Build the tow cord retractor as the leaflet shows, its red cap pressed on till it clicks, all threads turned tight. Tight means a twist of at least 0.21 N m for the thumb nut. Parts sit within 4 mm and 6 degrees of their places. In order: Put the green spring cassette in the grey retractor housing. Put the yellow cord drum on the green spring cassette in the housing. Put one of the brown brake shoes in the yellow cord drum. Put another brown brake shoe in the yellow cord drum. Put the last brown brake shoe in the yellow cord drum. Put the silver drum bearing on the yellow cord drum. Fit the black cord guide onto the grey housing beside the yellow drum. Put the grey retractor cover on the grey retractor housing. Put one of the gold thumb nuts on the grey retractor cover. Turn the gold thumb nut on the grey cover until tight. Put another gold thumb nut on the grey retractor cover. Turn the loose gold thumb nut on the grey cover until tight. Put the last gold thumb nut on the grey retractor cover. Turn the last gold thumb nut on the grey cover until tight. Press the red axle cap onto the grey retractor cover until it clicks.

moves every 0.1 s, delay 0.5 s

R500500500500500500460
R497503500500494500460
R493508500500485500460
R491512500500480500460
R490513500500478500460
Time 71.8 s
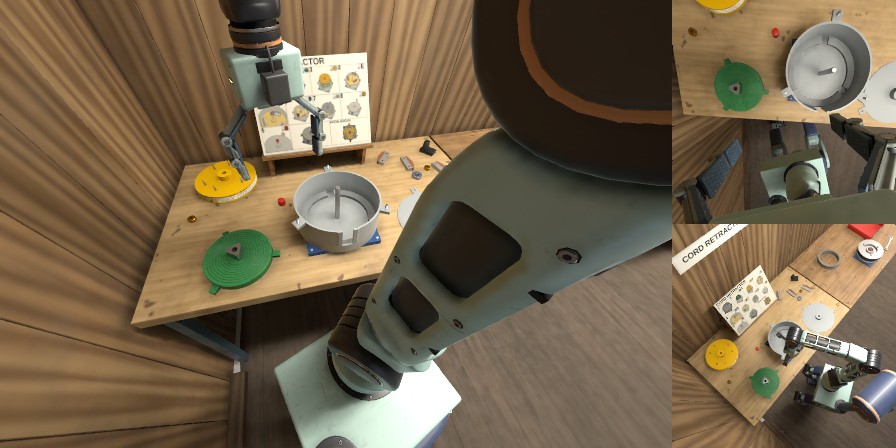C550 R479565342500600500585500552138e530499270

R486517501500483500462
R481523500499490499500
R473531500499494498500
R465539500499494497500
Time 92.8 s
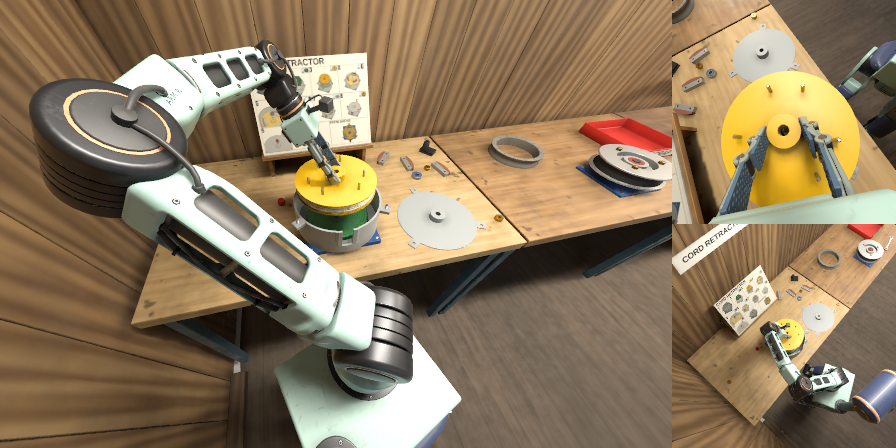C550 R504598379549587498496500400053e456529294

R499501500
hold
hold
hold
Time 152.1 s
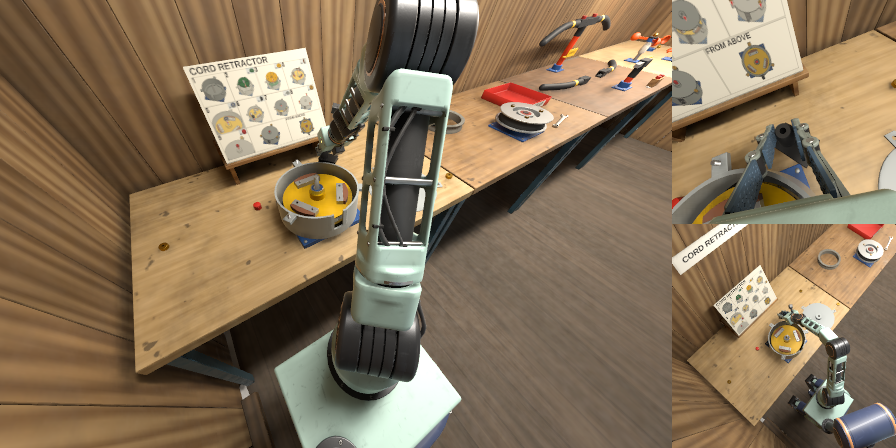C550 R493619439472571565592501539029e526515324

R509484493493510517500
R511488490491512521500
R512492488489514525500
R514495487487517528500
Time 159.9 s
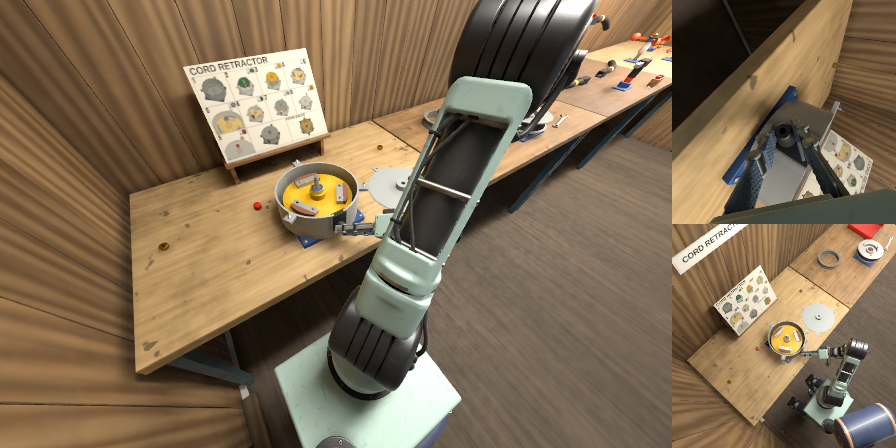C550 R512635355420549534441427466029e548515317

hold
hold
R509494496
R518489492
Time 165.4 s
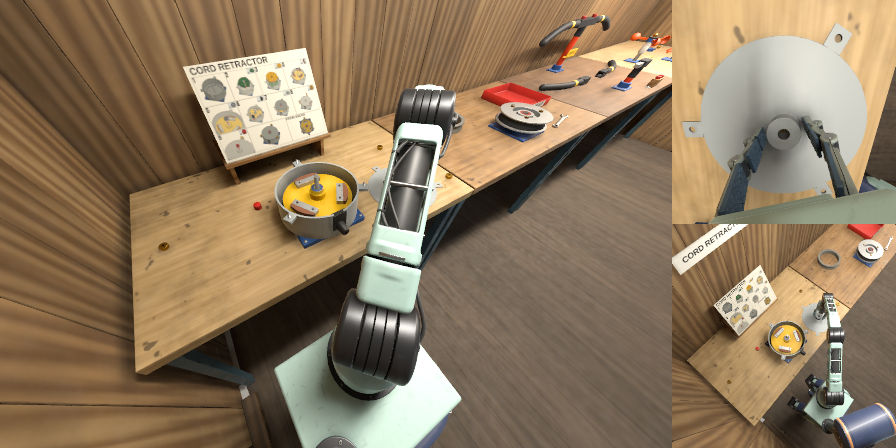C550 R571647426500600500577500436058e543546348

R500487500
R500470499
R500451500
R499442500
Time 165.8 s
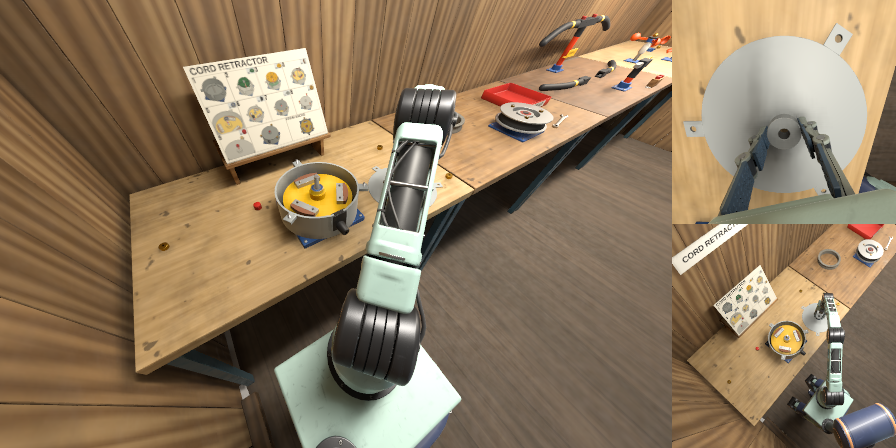C550 R571647426500600500577500436049e543545348

R499442500
R497446498
R488448494
R477452490
R462463484500501500500
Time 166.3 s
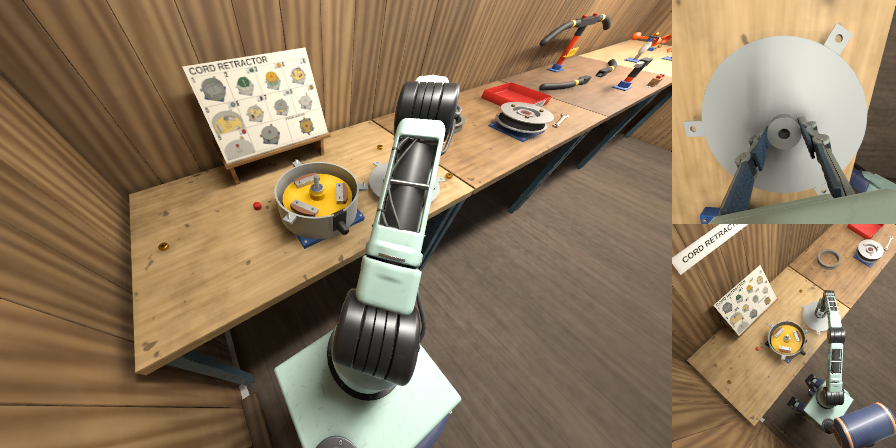C550 R571637425500600500577500436049e542541346

R452476480500502500500
R446485478500502500500
R444489477499502500500
R444491476499502500500
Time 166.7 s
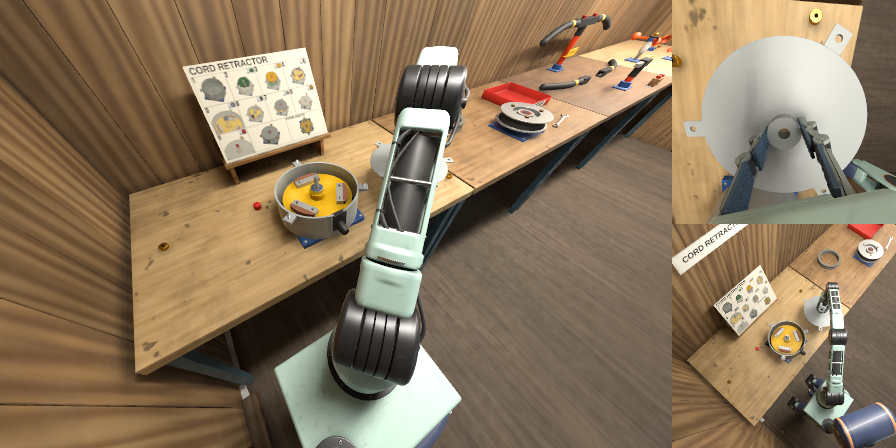C550 R569614424500600500577500436049e540534341

R444492477
R444491476500501501500
R445492477500502501500
R454500480e490491484
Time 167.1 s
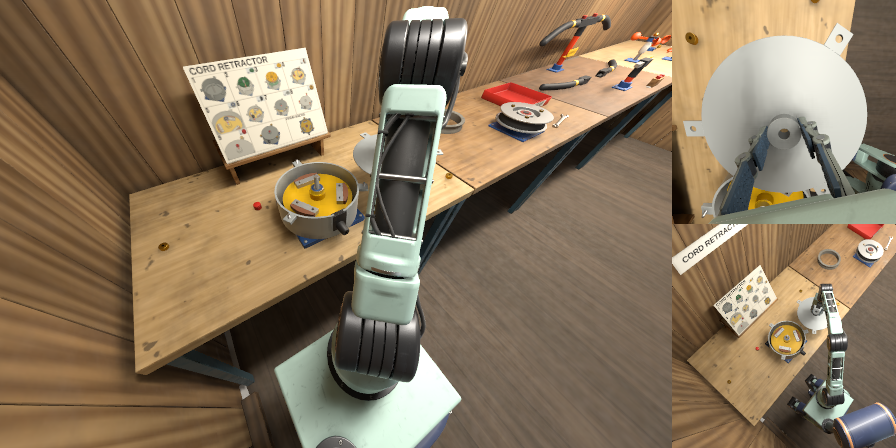C550 R550603416500600501575500434049e529521331

R466507485499501500500e494495491
R480507491499501501500
R492500497
hold
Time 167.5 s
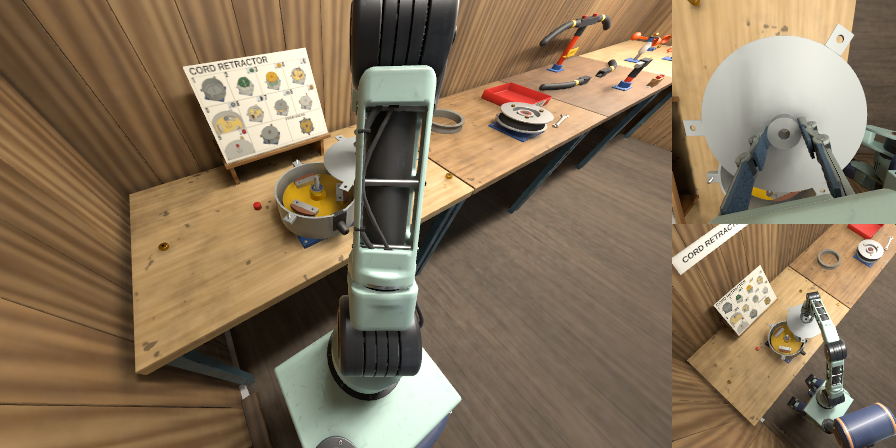C550 R525600406501600500574500432049e519512319

hold
hold
hold
R489497496500498500500
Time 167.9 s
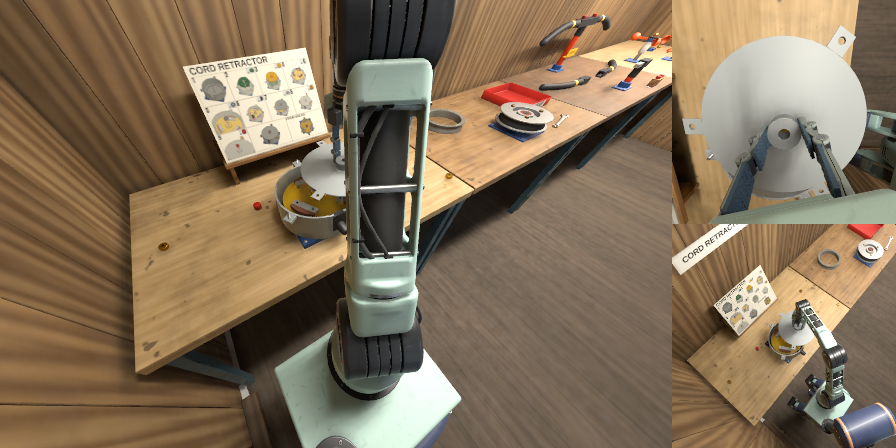C550 R510602399501600500572499431049e516509314

R477497491500495500500
R466497488500493500500
R463498487500493500500
R464501487499493500500
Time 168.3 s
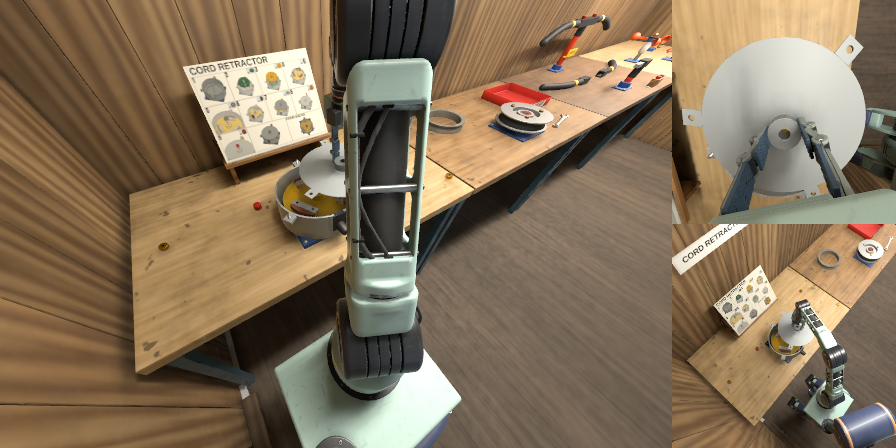C550 R509602399500600500572500431047e516509314

R470505488499494500500
R483506494
R495505498
R501504500
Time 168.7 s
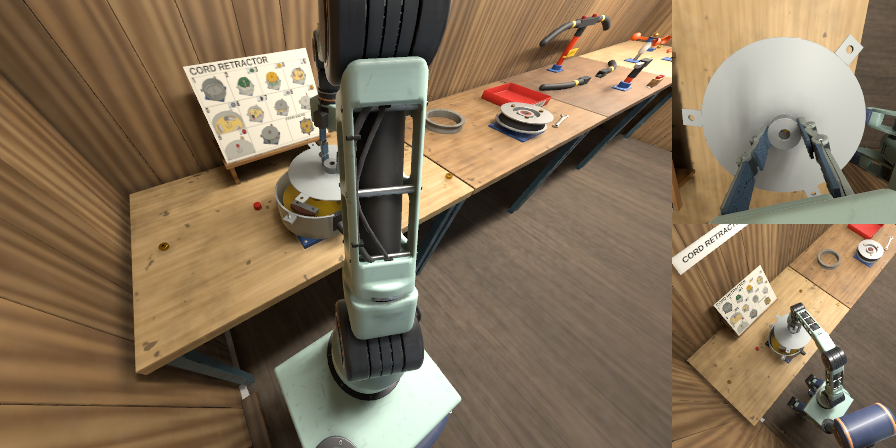C550 R499602396500600500577500436047e513508312

R501504500
hold
hold
hold
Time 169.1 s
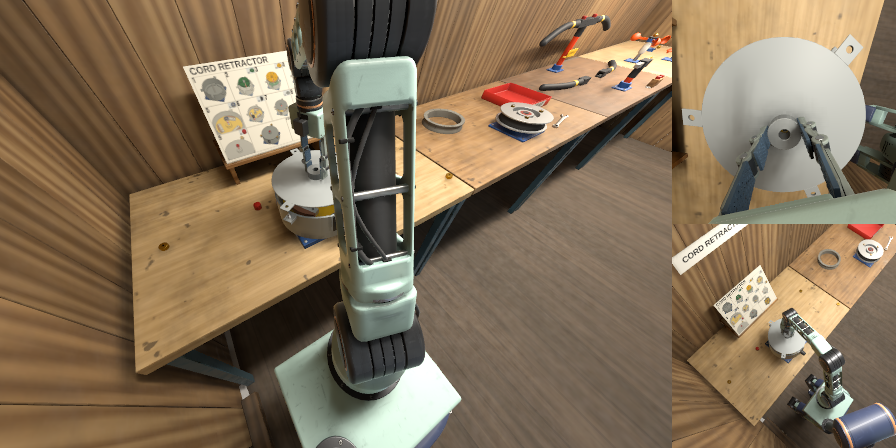C550 R489605392501600499581499441047e510508311

R500504500
R500511500
R500512500
R500507500
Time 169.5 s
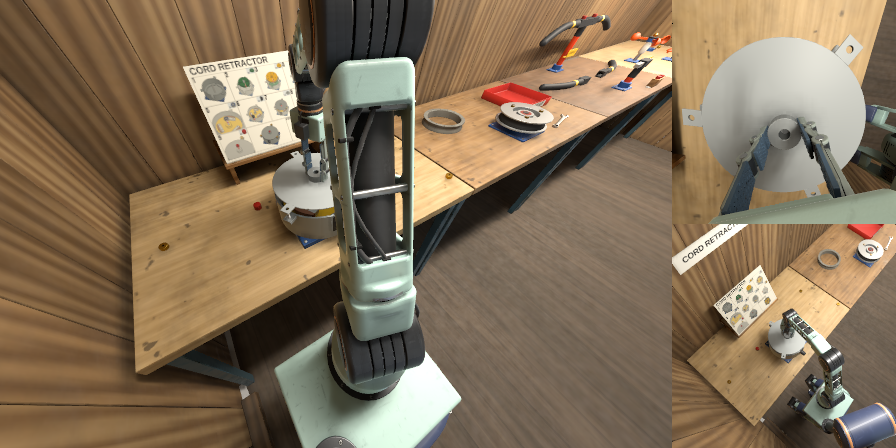C550 R489607392500600499581499441047e510508312

R500505500
R500505500
R500506500
R500506500
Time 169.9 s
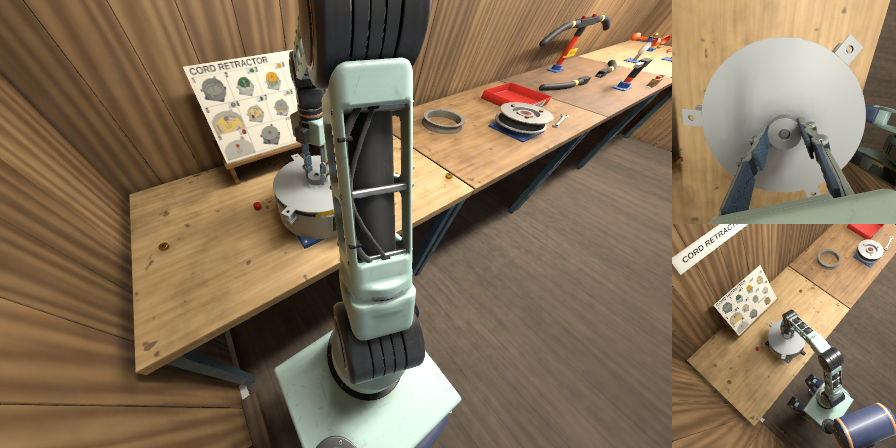C550 R489611392501600499581499441047e510509312

R500503500
hold
hold
R500502500500499500520
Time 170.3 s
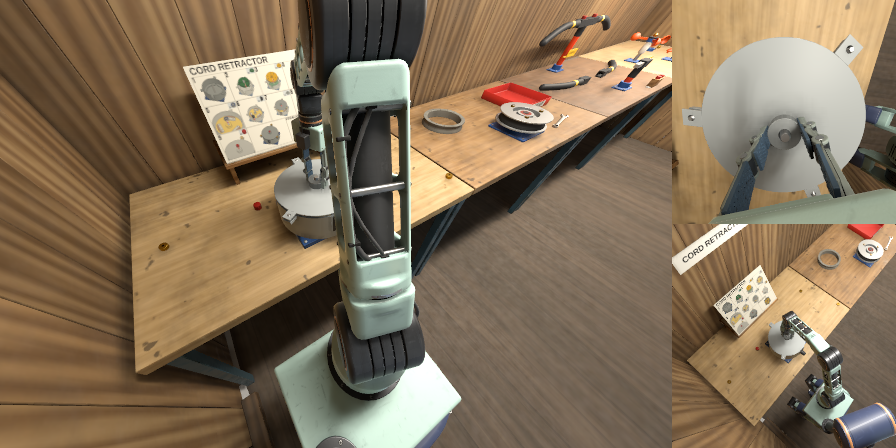C550 R489614392500600499581499441047e509509314

hold
R500502499500500500500
R500500499
hold
R500500500
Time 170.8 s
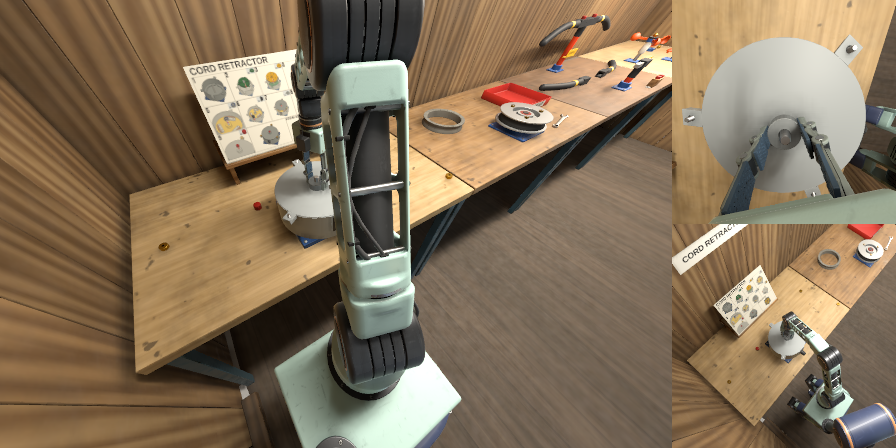C550 R489616392500600499581499441047e509510315

hold
hold
R500485500
R498470499500499500480
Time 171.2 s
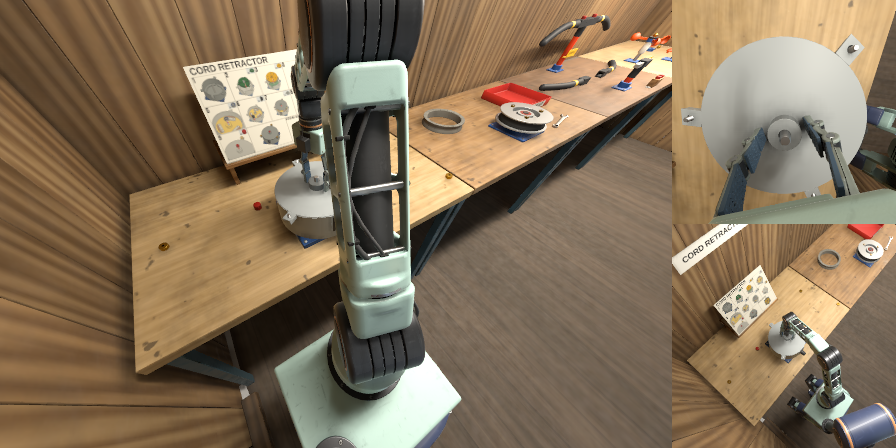C550 R489616392500600499581499442068e509510315

R486464495501495500500
R472470491501489500500
R458487487501483500500
R450505484502480500500
R446515483502479500500
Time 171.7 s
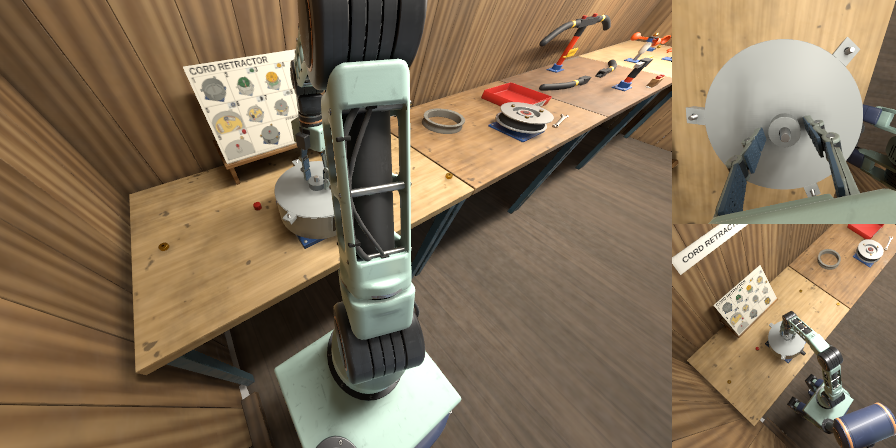C550 R489612392500600499581499442067e509509314

R445516483502478501500
R445516483502478501500
R444516483502478501500
R445515483502479501500
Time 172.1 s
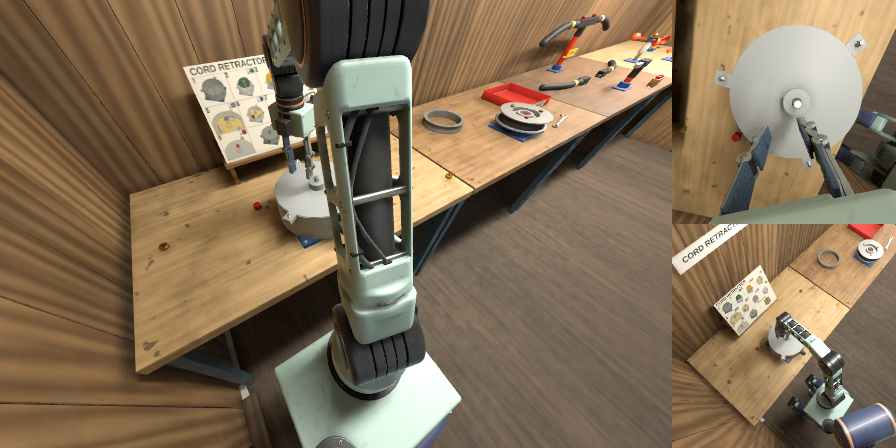C550 R475603387500600501591500458047e508507309

R445515483501479501500
R446515483502478501500
R445515482502478501500
R445515482502478501500e478515511
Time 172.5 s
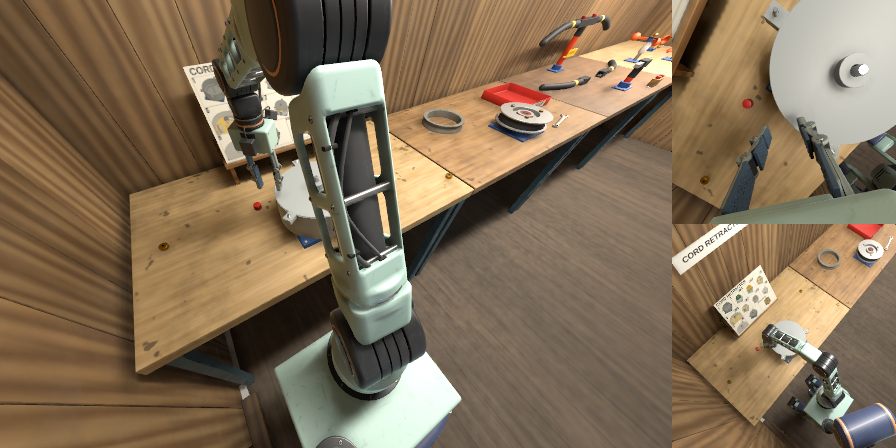C550 R451610379499600504600502490047e501508309

R445515483502479501500
R445515483502479502500
R444515482502478502500
R444515482502478501500
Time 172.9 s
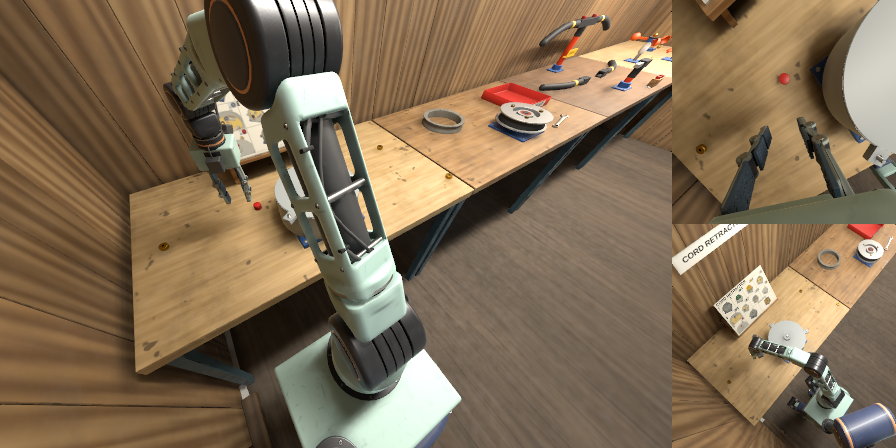C550 R427617372497600506597502523047e492513312

R446515484502478501500
R445515483502478501500
R446516483502479502500
R453519485502482502500
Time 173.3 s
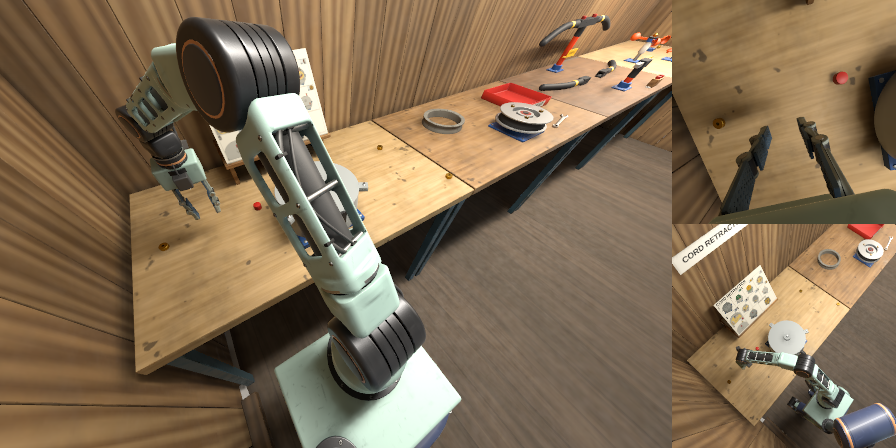C550 R403623363493600507585502553047e481520317

R463521488502486501500
R478517494502491501500
R493510499
R501503501500500501500
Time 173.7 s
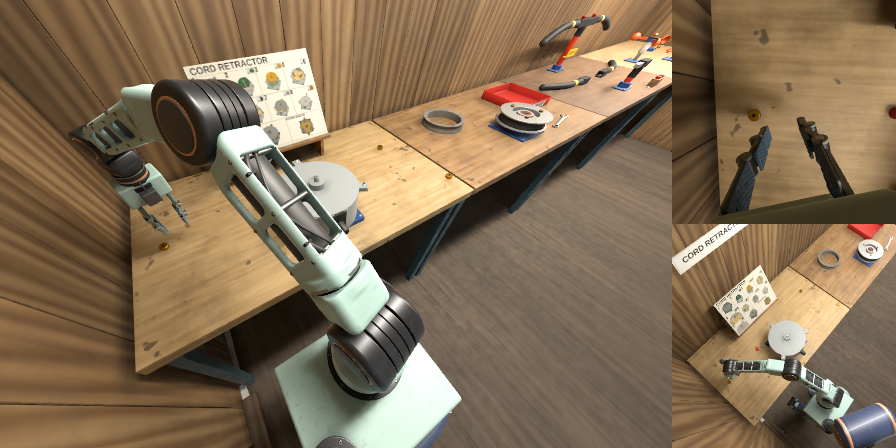C550 R379630356491599507563501578047e466533319

hold
R500501500
hold
hold
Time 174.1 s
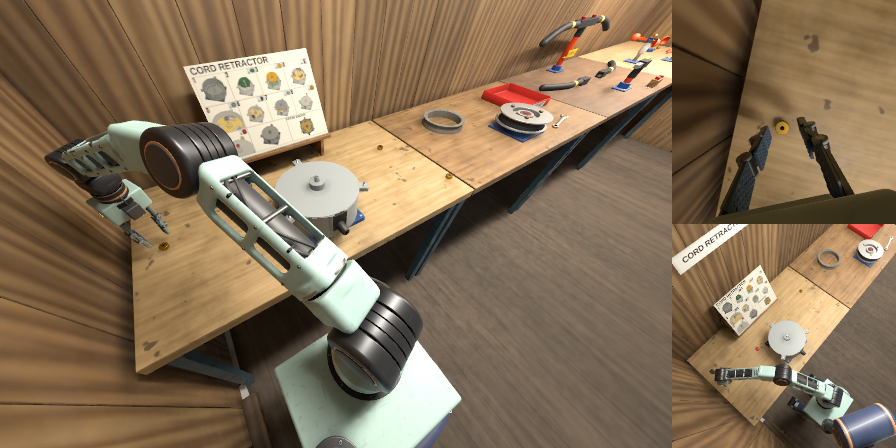C550 R366638351489599507548499588047e455546318

R501507496
R502513493
R501515494
R500513497
R500513498
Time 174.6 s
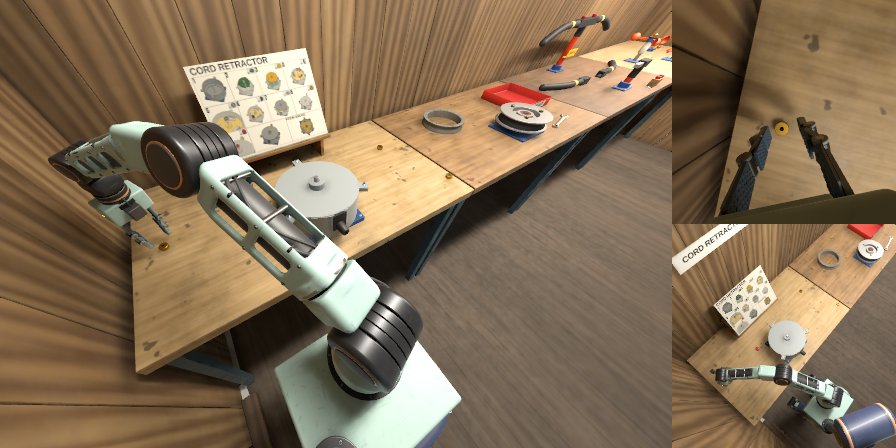C550 R366638351488599507548500588047e455546318

R500510499
R500505500
hold
hold
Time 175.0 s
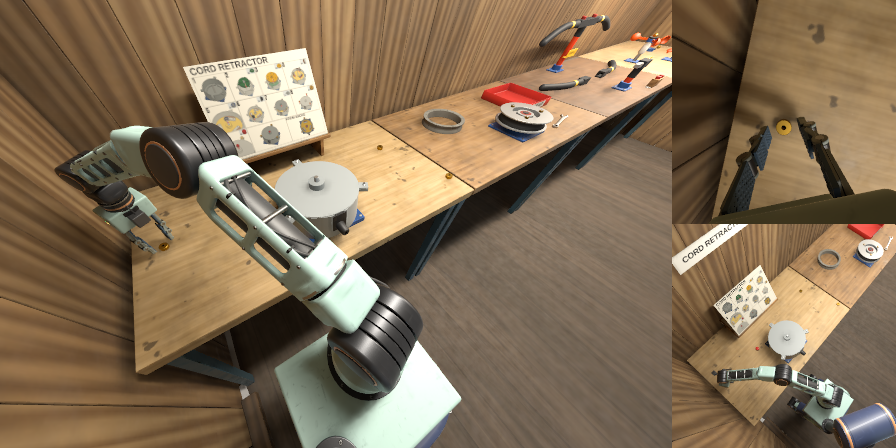C550 R367643349488599507548500588047e455546318

R500500500500500500467
hold
hold
hold
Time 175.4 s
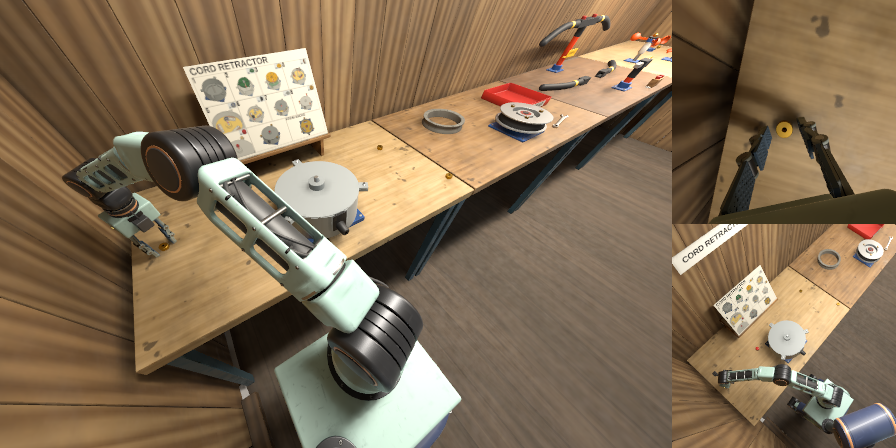C550 R367647349488599507548500588047e454547318

hold
hold
hold
hold
R500484500
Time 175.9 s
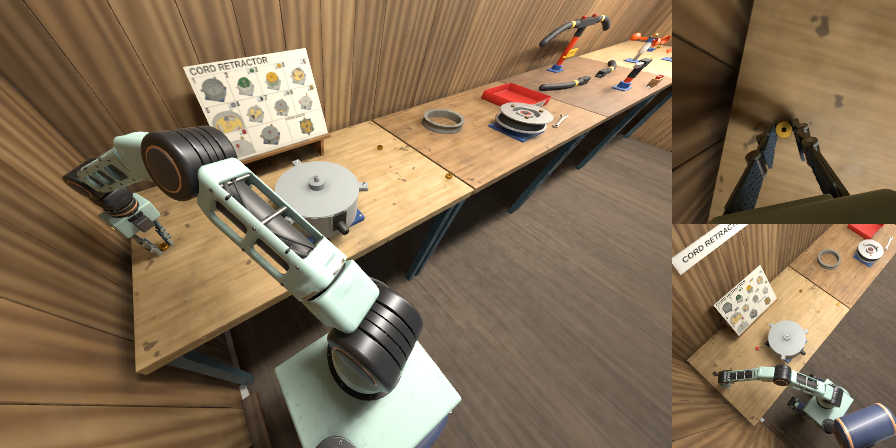C550 R367647349488599507548500588027e454547318

R502468501
R511457503500499500500
R522457505500497500500
R537464509500495500500e536466506
